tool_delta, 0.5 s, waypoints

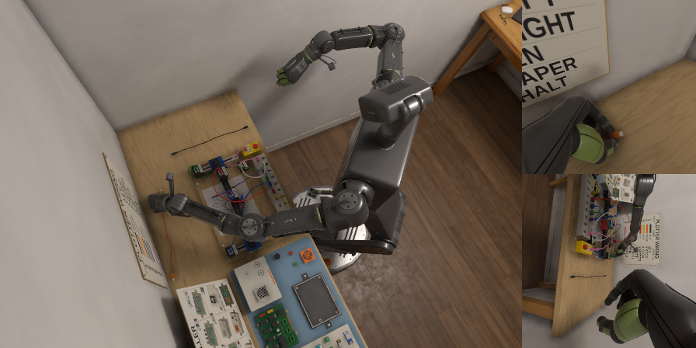R 116 1199 912, -63 74 25, -37 0 -93, 10, tips 15 29 124, 15 64 125, 6 44 74, -10 41 66, -21 39 59. L -363 1409 488, -4 85 52, 98 -7 19, 0, tips 15 -38 124, 16 -59 125, 6 -44 70, -10 -40 62, -21 -40 56. Base. Camera 1424, 3 92 38, 100 -3 0

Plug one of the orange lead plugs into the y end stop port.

R500500501500500500501t500500500i499500501m500500500r500500500l500500500 L501502497499500500500t502487496i502512496m500500495r500499495l500499496 B500500500
